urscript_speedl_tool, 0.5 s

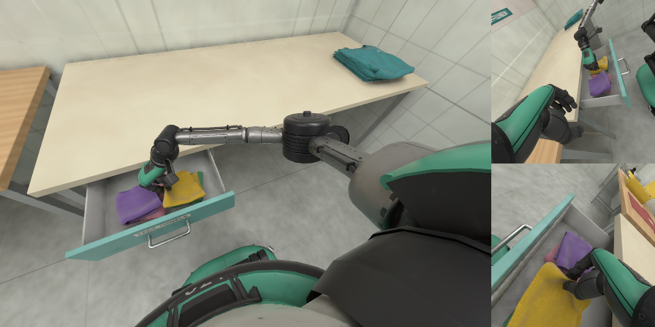R -250 528 240, 9 99 4, -93 10 -36, 3, tips 20 34 126, 22 53 126, 7 50 125, -13 47 121, -27 49 109. L -581 315 67, 8 99 7, -64 10 -76, 35, tips 15 -22 124, 21 -72 125, 4 -72 125, -12 -72 122, -28 -75 109. Base. Head -23 49. Camera 1266, 5 83 56, 100 -6 0

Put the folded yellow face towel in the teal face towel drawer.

speedl(in_tool([0.000, 0.000, 0.000, 0.00, 0.00, 0.00]), a=5) # right
rq_move(179) # right
set_thumb([-0.009, -0.098, 0.036]) # right
set_index([0.005, 0.085, 0.022]) # right
set_middle([-0.003, 0.057, 0.010]) # right
set_ring([-0.001, 0.047, 0.001]) # right
set_little([-0.002, 0.038, 0.001]) # right
speedl(in_tool([0.000, 0.000, 0.000, 0.00, 0.00, 0.00]), a=5) # left
rq_move(162) # left
set_thumb([0.000, 0.000, 0.000]) # left
set_index([0.000, 0.000, 0.000]) # left
set_middle([0.000, 0.000, 0.000]) # left
set_ring([0.000, 0.000, 0.000]) # left
set_little([0.000, 0.000, 0.000]) # left
set_base([0.000, 0.000, 0.000])
set_head([0.00, 0.00])
